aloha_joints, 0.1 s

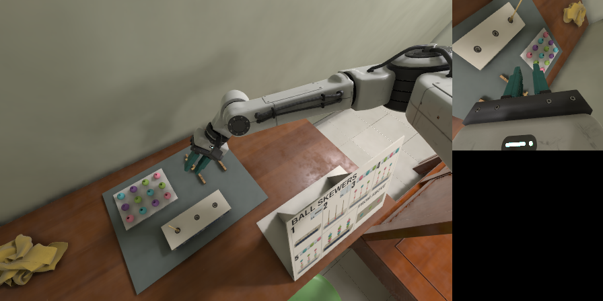R joints 55 75 -114 117 92 -40 79, 749 134 167, -5 68 -74, 45 67 59, 24. Torso joints 563. Base. Head -30 60. Camera 500 162 667, 43 -25 -87, -50 -87 0
[0.961, 1.305, -1.988, 2.047, 1.608, -0.707, 1.379, 0.26, 0.563, 0.000, 0.000, 0.000, -0.525, 1.047]

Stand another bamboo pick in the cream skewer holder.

[0.961, 1.281, -1.971, 1.959, 1.695, -0.734, 1.507, 0.26, 0.563, 0.000, 0.000, 0.000, -0.525, 1.047]
